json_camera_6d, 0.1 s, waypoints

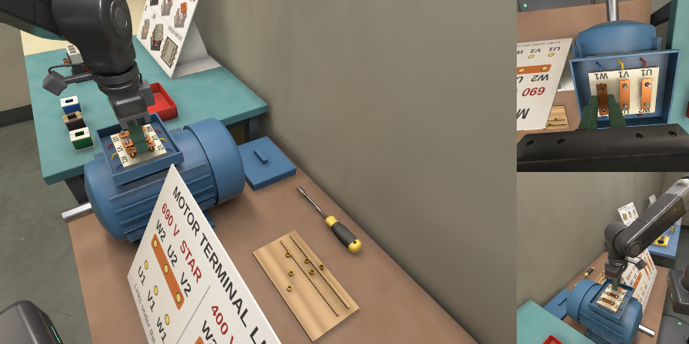R -226 -56 580, -1 71 70, -52 -60 61, 15. Base. Camera 629, 1 -71 -70
{"arm": {"position": [-0.226, -0.056, 0.580], "rotation": [-0.853, 0.360, -0.377, -0.522, -0.600, 0.606], "gripper": 0.015}, "base": [0.000, 0.000, 0.000]}

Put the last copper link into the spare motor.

{"arm": {"position": [-0.225, -0.048, 0.587], "rotation": [-0.853, 0.360, -0.377, -0.522, -0.601, 0.606], "gripper": 0.000}, "base": [0.001, 0.000, 0.000]}
